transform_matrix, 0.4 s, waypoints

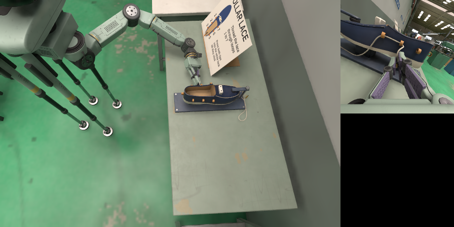R 847 45 79, 39 -92 -4, -84 -37 39, 5. Base. Camera 809 -526 1024, -7 35 -93, 98 21 0
matrix: 0.377 -0.840 0.390 0.847 0.117 -0.374 -0.920 0.045 0.919 0.392 -0.043 0.079; gripper: 0.005
base: 0.000 0.000 0.000

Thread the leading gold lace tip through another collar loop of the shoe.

matrix: 0.573 -0.716 0.398 0.842 0.229 -0.326 -0.917 0.044 0.787 0.617 -0.023 0.090; gripper: 0.000
